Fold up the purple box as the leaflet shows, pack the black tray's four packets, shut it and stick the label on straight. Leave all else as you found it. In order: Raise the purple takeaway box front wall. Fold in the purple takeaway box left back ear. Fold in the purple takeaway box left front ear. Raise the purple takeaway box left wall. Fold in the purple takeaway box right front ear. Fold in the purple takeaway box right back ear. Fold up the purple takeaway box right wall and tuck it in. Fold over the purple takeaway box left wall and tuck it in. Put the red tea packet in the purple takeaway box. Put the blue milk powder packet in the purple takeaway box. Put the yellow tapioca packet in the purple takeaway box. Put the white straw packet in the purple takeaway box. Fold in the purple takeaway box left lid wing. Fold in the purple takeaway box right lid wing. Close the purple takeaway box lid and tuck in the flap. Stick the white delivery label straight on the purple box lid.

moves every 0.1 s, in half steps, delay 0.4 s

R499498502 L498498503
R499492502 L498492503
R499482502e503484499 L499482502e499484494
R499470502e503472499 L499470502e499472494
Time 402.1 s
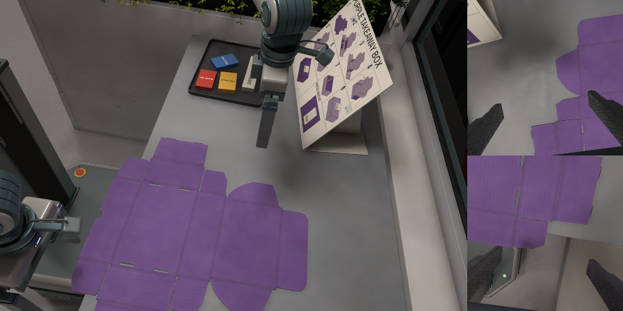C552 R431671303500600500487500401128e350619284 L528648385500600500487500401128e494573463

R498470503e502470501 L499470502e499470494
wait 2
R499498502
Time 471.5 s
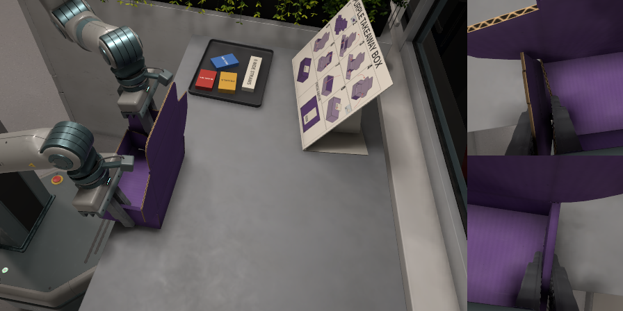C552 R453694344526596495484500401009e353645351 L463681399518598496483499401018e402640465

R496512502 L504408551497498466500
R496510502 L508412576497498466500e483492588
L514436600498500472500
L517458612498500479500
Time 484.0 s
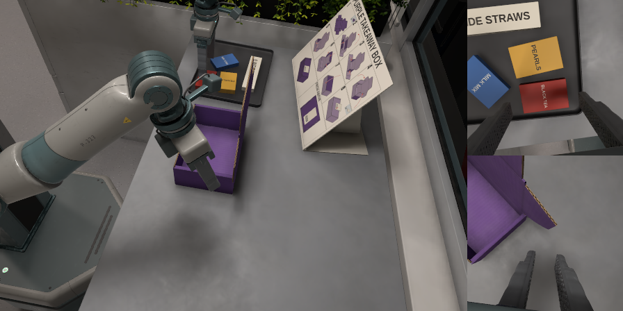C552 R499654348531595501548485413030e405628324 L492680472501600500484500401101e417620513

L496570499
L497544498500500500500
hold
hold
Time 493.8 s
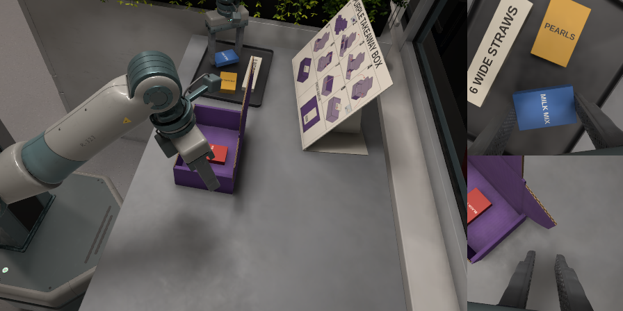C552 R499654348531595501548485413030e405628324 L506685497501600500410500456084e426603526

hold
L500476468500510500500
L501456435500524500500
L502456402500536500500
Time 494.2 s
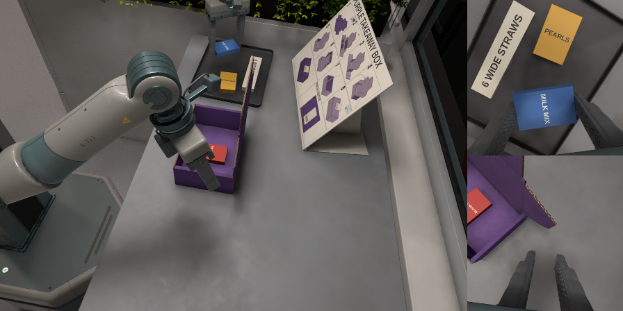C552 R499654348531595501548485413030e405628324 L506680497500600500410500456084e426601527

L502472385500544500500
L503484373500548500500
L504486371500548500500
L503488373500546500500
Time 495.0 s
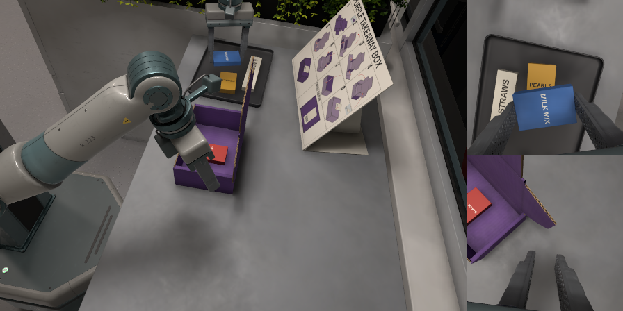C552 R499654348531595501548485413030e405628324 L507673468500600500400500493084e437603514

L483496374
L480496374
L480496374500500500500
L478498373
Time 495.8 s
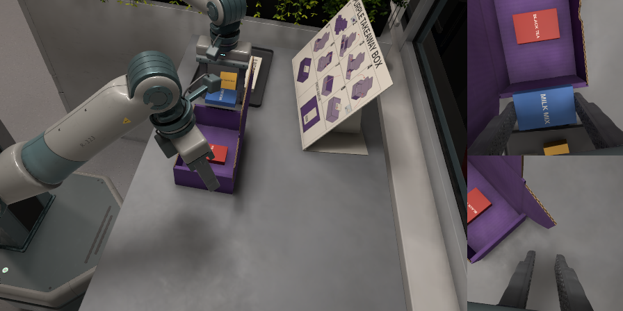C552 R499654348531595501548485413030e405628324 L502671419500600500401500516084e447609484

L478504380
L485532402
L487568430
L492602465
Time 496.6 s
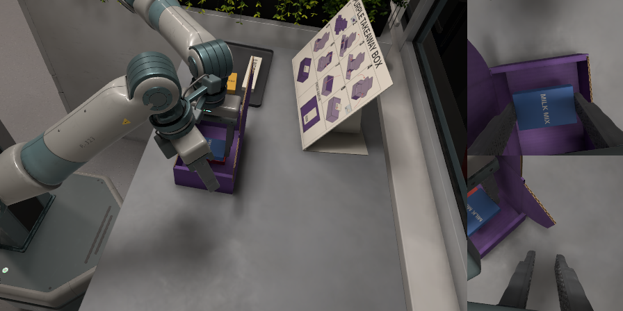C552 R499654347531595501548485413030e405628324 L496682382499600500401499516084e448611451

L499508502499500497510
hold
L498490503500500500500
L498452503
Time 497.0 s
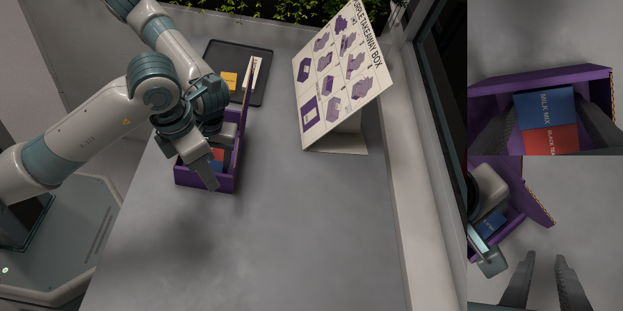C552 R499654347531595501548485413030e405628324 L496694381500600500401500516084e445614448

L499408504
L500380510
L502380526
L506418562
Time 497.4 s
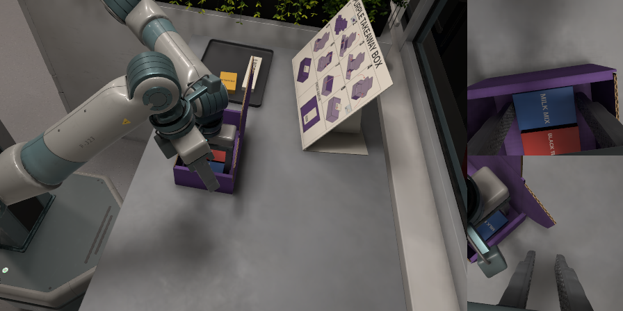C552 R499654347531595501548486413030e405628324 L496694381500600500401500516094e445614449

L512458598
L514488624
L515496632
L515498632
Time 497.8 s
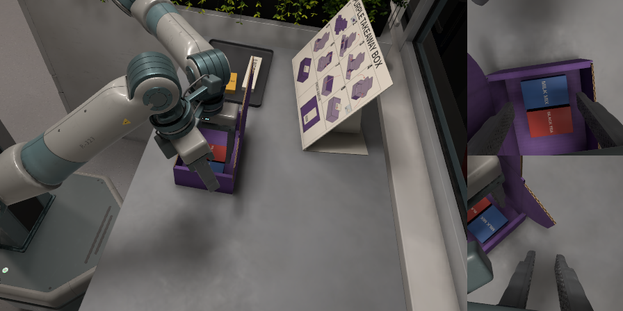C552 R499654347531595501548486413030e405628324 L497673386501600500401501516094e449610457

L517498631
L515500630
L516498628500494500509
L513504621500472500500
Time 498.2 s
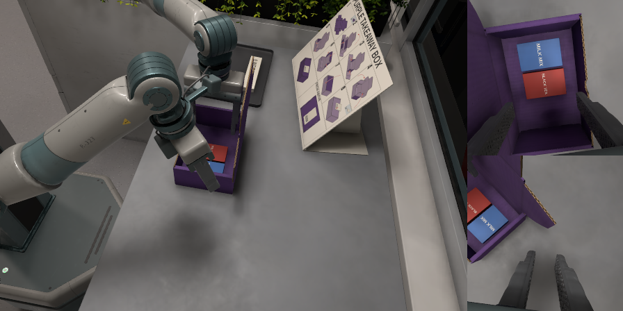C552 R499654347531595501548486413030e405628324 L500671406500600500401500516094e448610476

L514508614500444500500
L511514600502418501500
L509516589502402501500
L509518579502392501500
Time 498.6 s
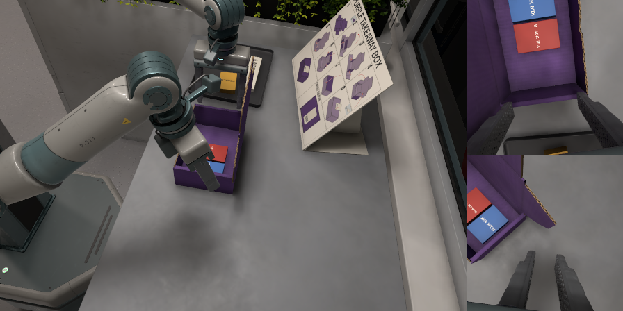C552 R499654347531595501548485413030e405628324 L504671429500600499401500513103e444608494

L507518578501390498500
L507518578501390498500
L507516578501390498500
L508518576502390501500
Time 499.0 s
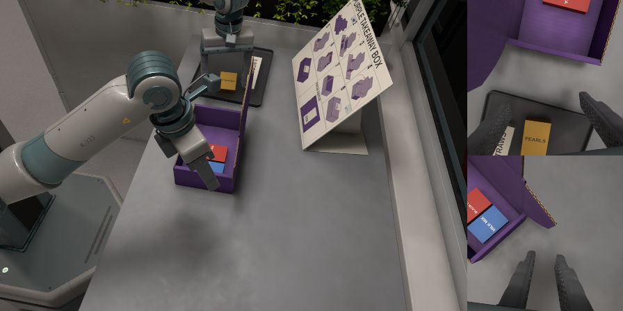C552 R499654348531595501548485413030e405628324 L506674449500600499411499454103e438611501

L506518572502396501500
L503512548500428500500
hold
L499498504
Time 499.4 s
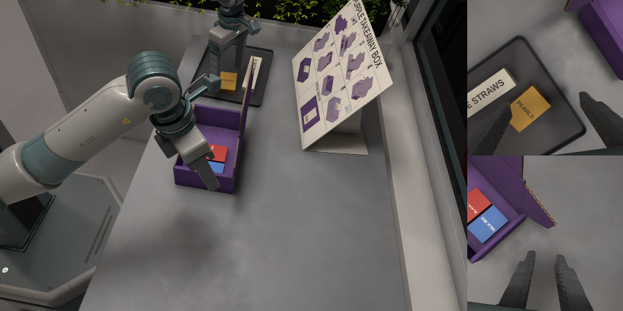C552 R499654348531595501548485413030e405628324 L508678464500600499462500408103e432615503

hold
hold
hold
hold
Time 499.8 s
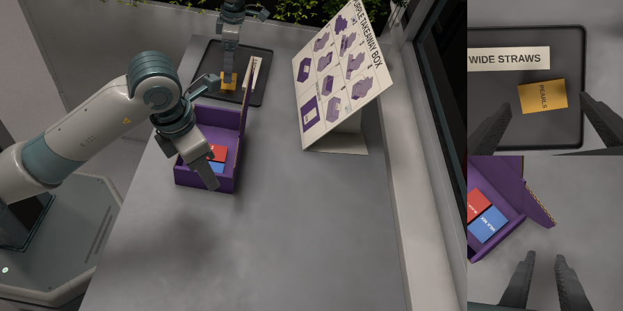C552 R499654348531595501548485413030e405628324 L509680470500600499493499400103e430617503

L497496498
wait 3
L497530501
L497562501
L496578499
L498568499
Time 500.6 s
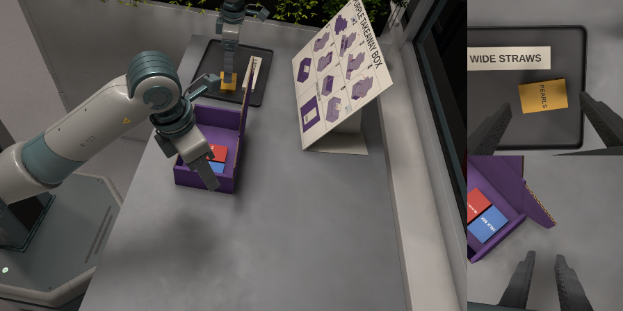C552 R499654348531595501548485413030e405628324 L509680470500600499492499400103e430617503

L498542499
hold
L498502499501500498500
hold
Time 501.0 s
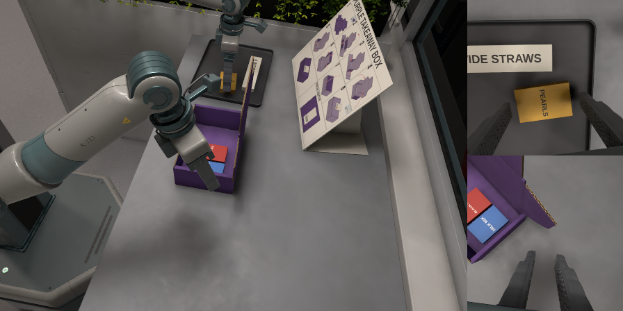C552 R499654348531595501548485413030e405628324 L509692470500600499492499400103e429619500

hold
L498496499500500500480
hold
hold
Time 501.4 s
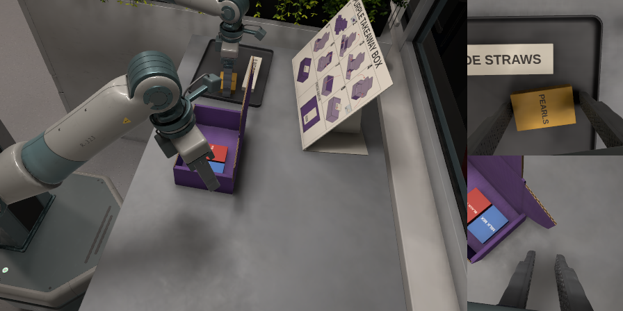C552 R499654348531595501548485413030e405628324 L509695470500600500492500400103e429620499

hold
L497492501
L497468501
L498442499
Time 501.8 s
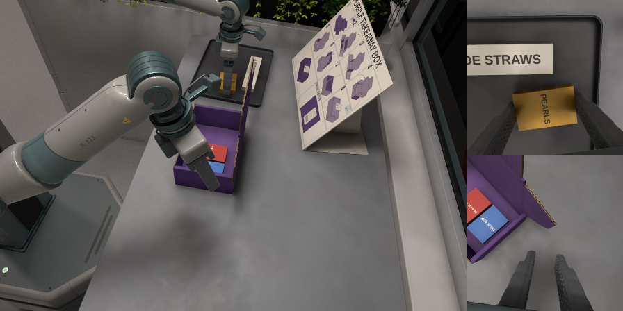C552 R499654348531595501548485413030e405628324 L509694470500600500492500400084e429620499

L498422499
L498422499
L498444499
hold
hold
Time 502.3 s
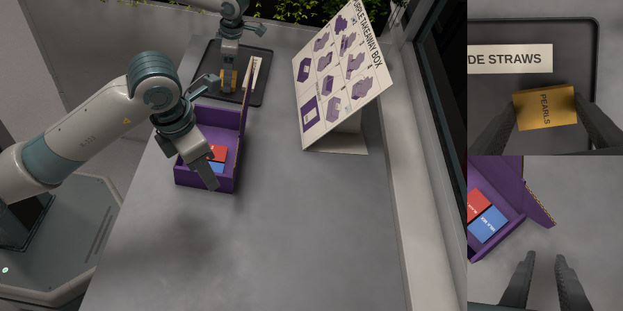C552 R499654348531595501548485413030e405628324 L509686470500600500492500400084e429618501

hold
L496476488500526500500
L494456477500554500500
L494456467500582500500
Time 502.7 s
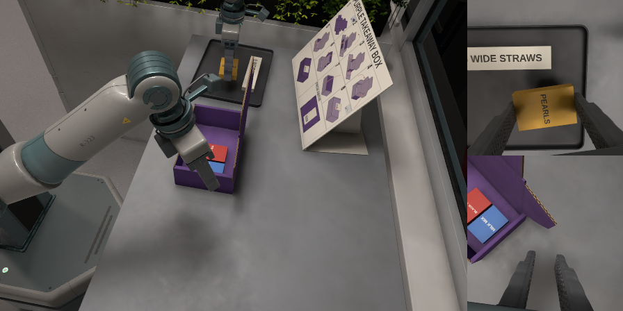C552 R499654348531595501548485413030e405628324 L509680470500600500492500400084e430617503

L493474461500596500500
L494486457500604500500
L495488455500608500500
L495488455500608500500
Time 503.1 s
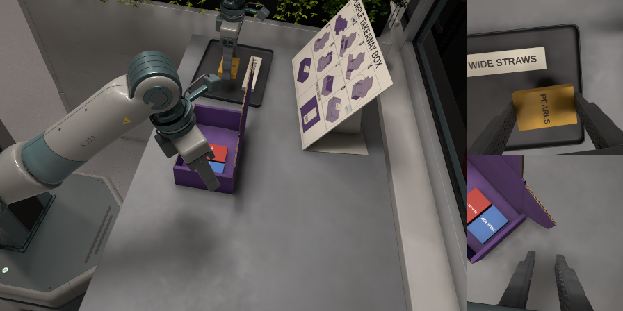C552 R499654348531595501548485413030e405628324 L509675468500600500472500404084e432614505

L495488455500608500500
L493490451500606500500
L491490443500602500500
L488492419500574500500
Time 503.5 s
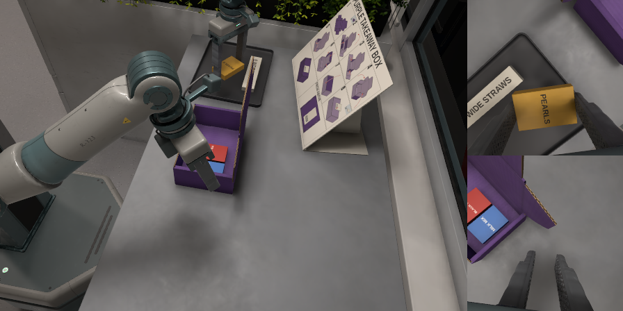C552 R499654348531595501548485413030e405628324 L508673459500600500414500449084e437609506

L485494395498544499500
L481494377
L480496371
L480496371500500500500
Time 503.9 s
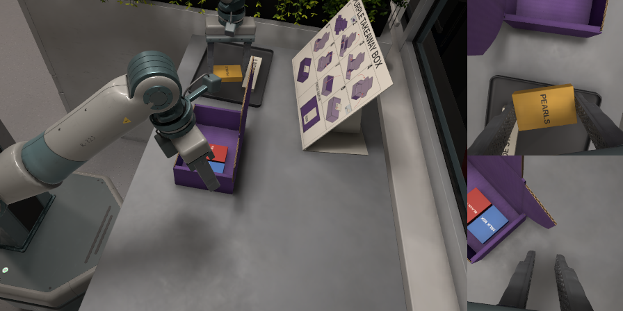C552 R499654348531595501548485413030e405628324 L507672451500600501400500503084e442606504

L481504377
L482534400
L487568428
L490600462
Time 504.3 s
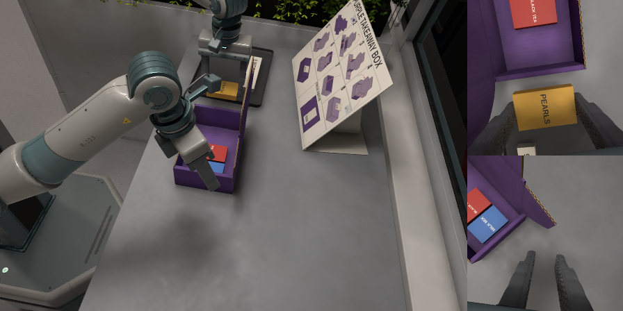C552 R499654348531595501548485413030e405628324 L504671429500600500401500516084e446609489

L494610484
L497588498
L499554502
L499522502
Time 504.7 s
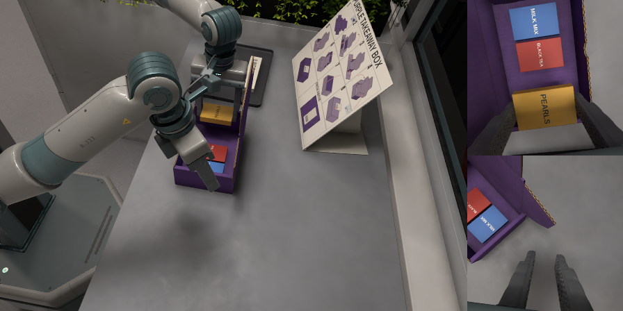C552 R499654347531595501548485413030e405628324 L501682411500600500401500515084e446613476

L497508501500500500510
L499500502
hold
hold
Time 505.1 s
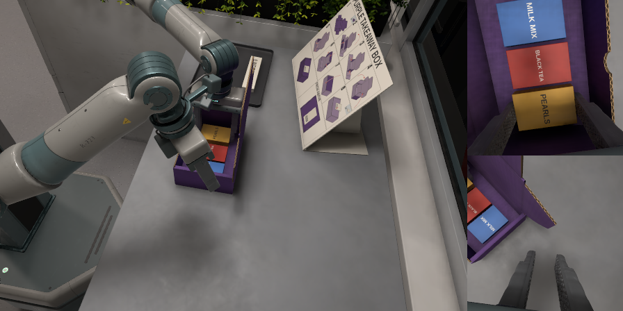C552 R499654347531595501548485413030e405628324 L501694411500600500401500515084e443616473

L499490502
L497454501
L497412501
L499384504
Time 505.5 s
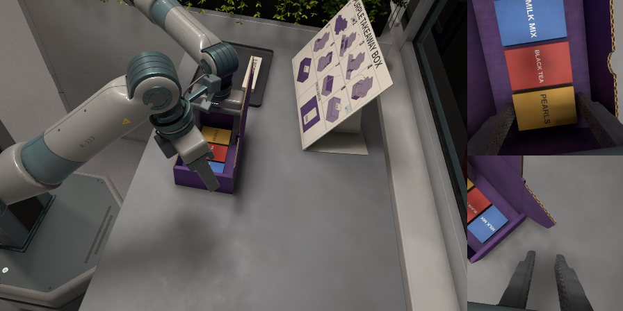C552 R499654347531595501548485413030e405628324 L501695411500600500401500515094e443616473

L500384514
L505416549500500500500
L511454586500502500464
L516484613
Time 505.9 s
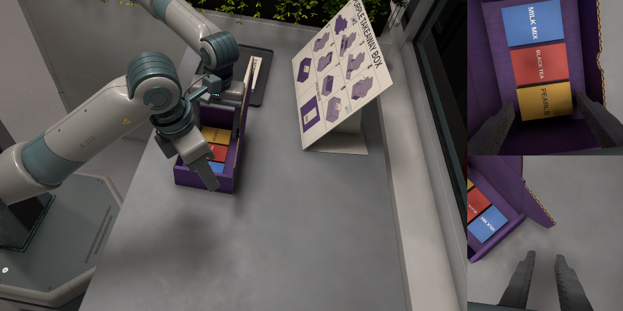C552 R499654347531595501548485413030e405628324 L501680412500600500401500515094e445613476

L521496621
L527504619
L535510614
L543514610500502500500
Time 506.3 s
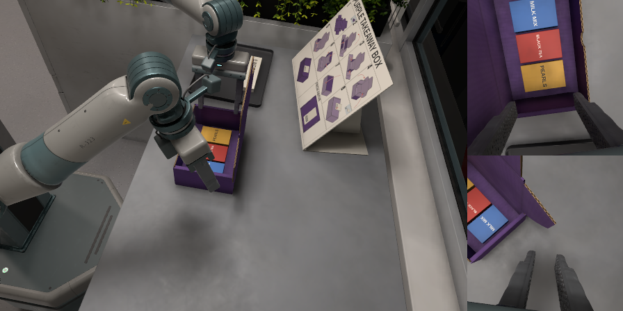C552 R499654347531595501548486413030e405628324 L504671427500600500401500516058e446609488

L550514607
L552516607500504500500
L553516610
L552516607501504498500
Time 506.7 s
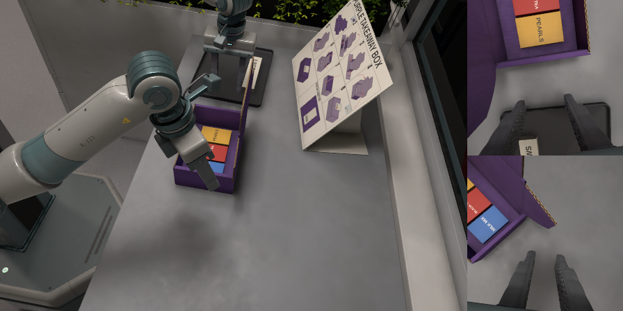C552 R499654348531595501548485413030e405628324 L510673445500600500401500517058e444605500

L552514607
L551516606501504498500
L547514601
L533508569
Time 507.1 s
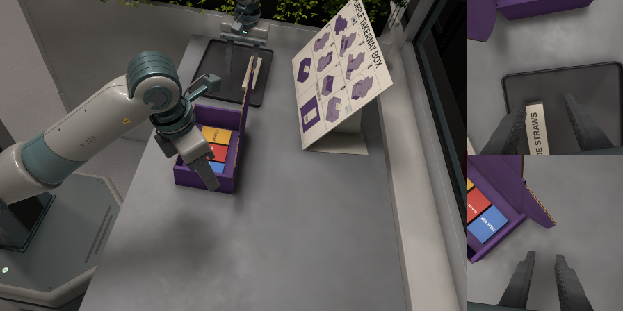C552 R499654348531595501548485413030e405628324 L521677468500600499402500519058e445600506

L514502532
hold
hold
hold
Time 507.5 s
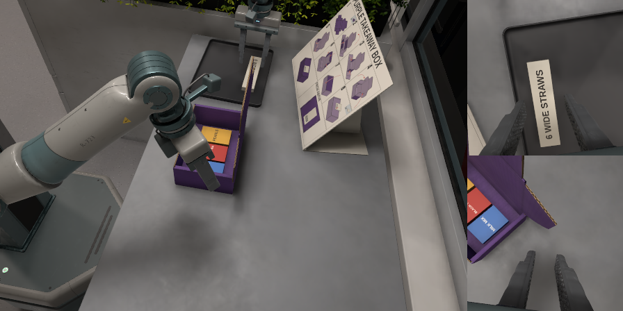C552 R499654348531595501548485413030e405628324 L529680484499600499402500520058e448596506

L496532499
L496564502
L494580501
L496566499
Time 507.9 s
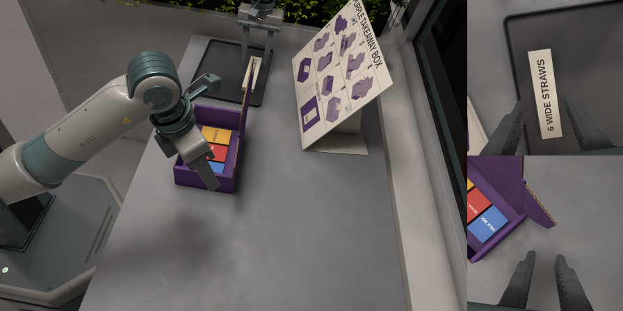C552 R499654348531595501548485413030e405628324 L530680484500600500402500521058e449596506

L497540498
hold
hold
hold
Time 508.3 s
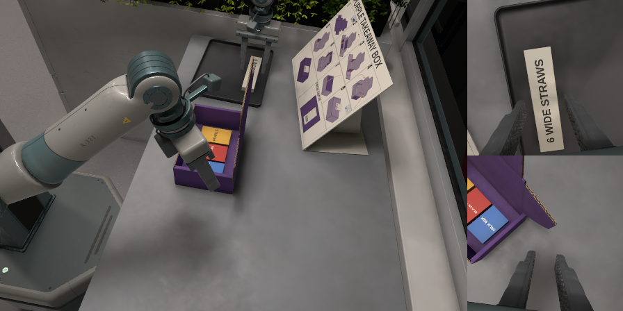C552 R499654348531595501548485413030e405628324 L530692484500600500402500520058e449599500

hold
L497498498500500500479
hold
hold
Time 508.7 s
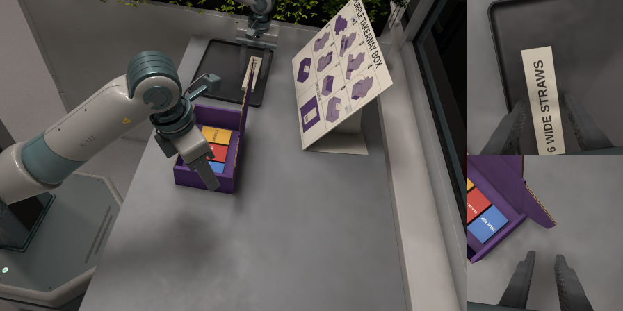C552 R499654348531595501548485413030e405628324 L529694484500600500402500520058e449600499

hold
L497492498
L497468498
L497440501
L497422501
L497420501
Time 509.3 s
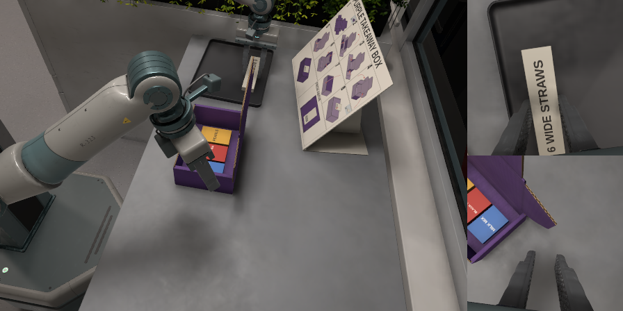C552 R499654348531595501548485413030e405628324 L529694484500600500402500520039e449600499

L497444498
hold
hold
hold
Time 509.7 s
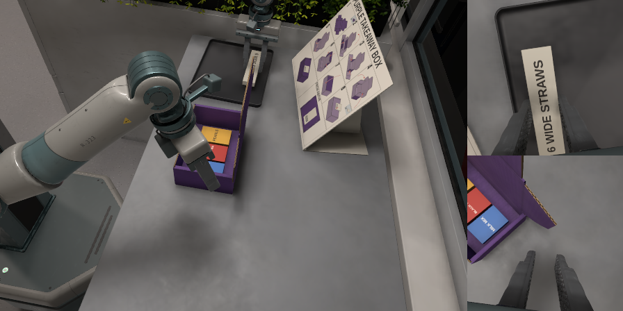C552 R499654348531595501548485413030e405628324 L529685484500600500402500521039e448597505

L498496499
L495492497
L479474478
L459456454500498500500
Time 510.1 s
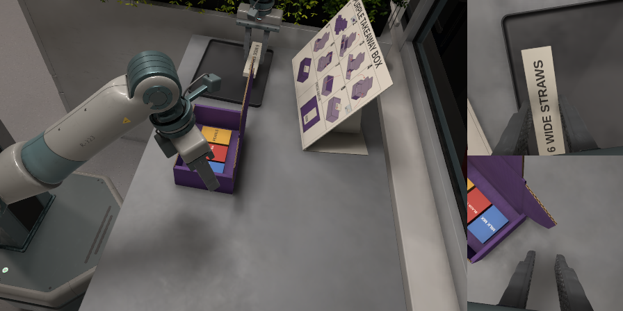C552 R499654348531595501548485413030e405628324 L529680484500600500402500521039e448596506

L436456431500496500500
L422468416500494500500
L417480406500494500500
L422486398
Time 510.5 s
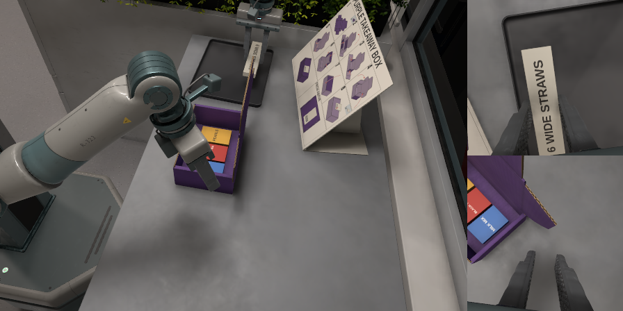C552 R499654348531595501548485413030e405628324 L527676481500600500402500520039e446597509

L437490388499496502500
L453494382
L466496377
L474498375
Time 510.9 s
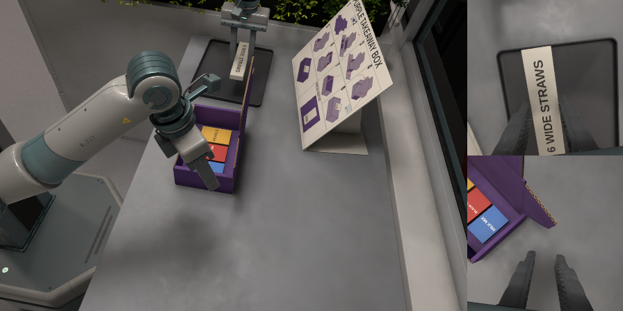C552 R499654348531595501548485413030e405628324 L514672467501600500401501517039e441601512

L478496373
L478498373
L479498376
L479496376
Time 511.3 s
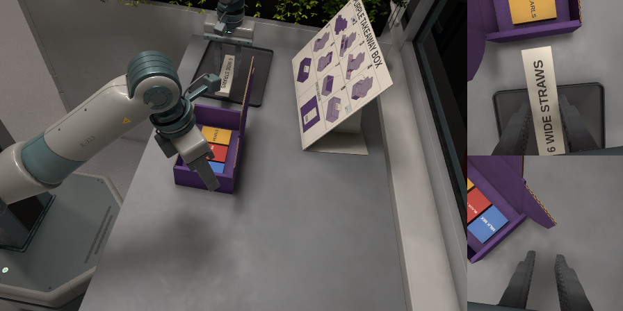C552 R499654348531595501548485413030e405628324 L506671446501600500401501516039e443606501

L479496376
L481500377
L483518388
L484542404
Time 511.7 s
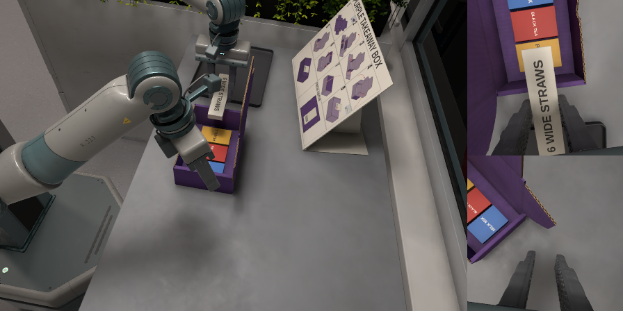C552 R499654348531595501548485413030e405628324 L502671424500600500401500516039e446610485

L489576439
L492596473
L498582496
L498554503
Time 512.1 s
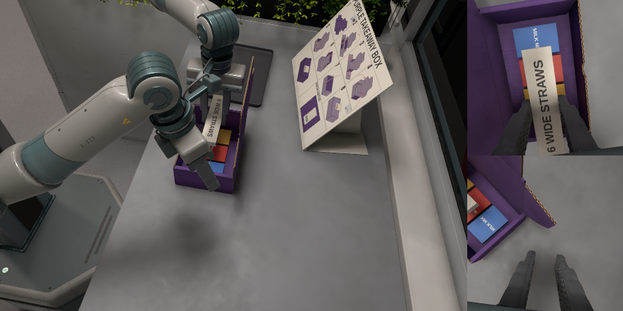C552 R499654347531595501548485413030e405628324 L499673402500600500401500516039e448612468

L499524502
L499508502501500498510
hold
L497498501500500500500
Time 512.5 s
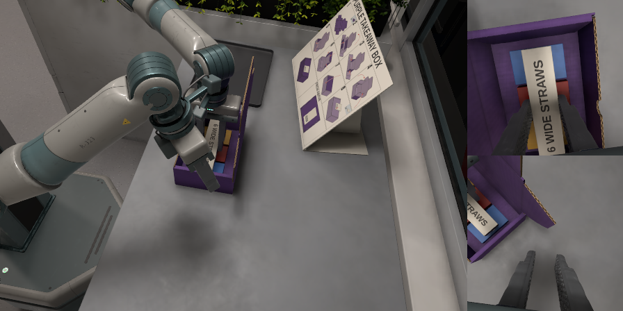C552 R499654347531595501548485413030e405628324 L498689396500600500401500516039e445615463

hold
L499490502
L499458502
L499422502
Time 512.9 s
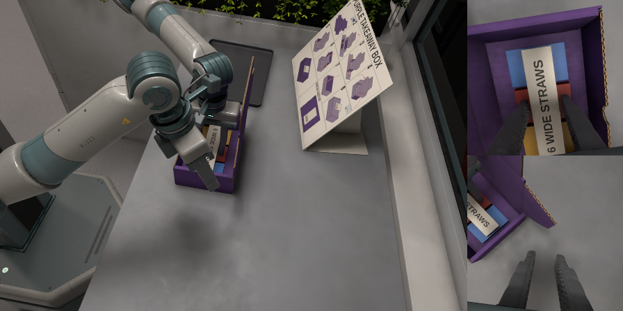C552 R499654347531595501548485413030e405628324 L498691396500600501401500516049e445615462

L498396499
R499496502500496500500 L497390501
R509488511504480501500 L494388501
R518478523510460500500 L493386503500500500460
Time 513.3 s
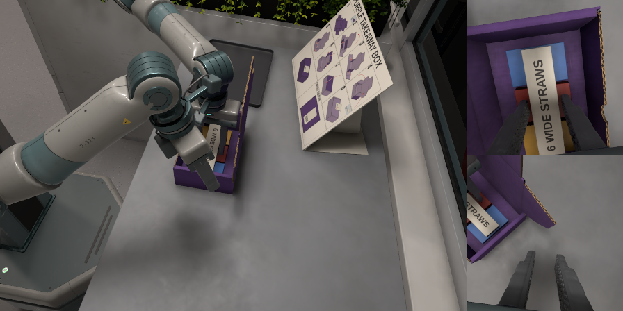C552 R499654347531595501548485413030e405628324 L498684396500600500401500516049e446614464

R527472531514448500500 L493388500497500501460e543448522
R526470533516444501500 L498386499493500500463e556426539
R528468534516442501500 L508388498484500499500e560412554
R528468534514442500500 L515388496478500497500e544426552
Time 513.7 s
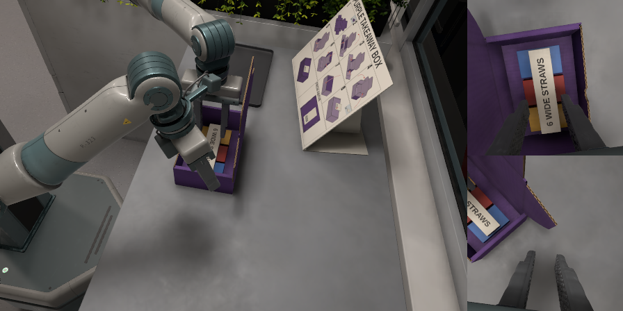C552 R500653349531595505554487417030e407627323 L498667396501600500401501516049e450609467

R528468534514442500500 L521390495472500498500
R528470534514442500500 L525390493468500497500
R526470533516444501500 L527390492466500496500
R524470532513448502500 L527396492469500496500
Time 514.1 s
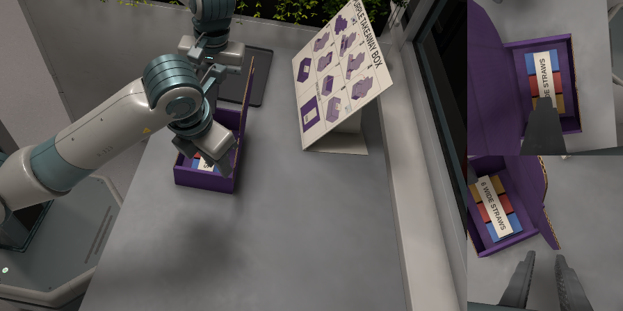C552 R505648354525594524580494440030e415620319 L498646396502600494401503516000e459596475

R517478521509464501500 L518428495479500495500
R506488512
L498492499
R496496499501500498500
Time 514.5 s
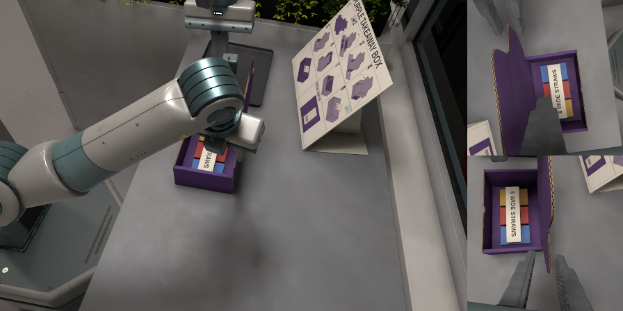C552 R511643360512591539596499472030e426610318 L503626395504597474401508514000e462590482

hold
hold
hold
hold
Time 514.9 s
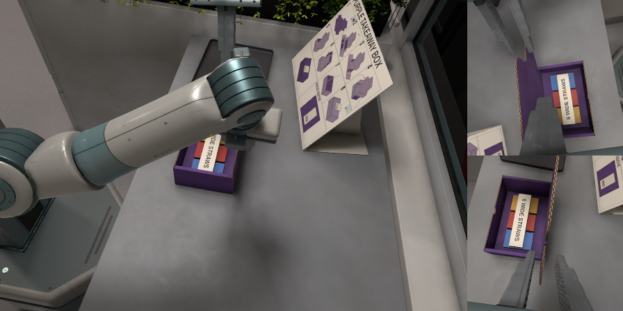C552 R513641363507590543599500484030e428608318 L505620394506595468402511514000e462590483

L499500502
hold
hold
hold
R498526513 L511494498
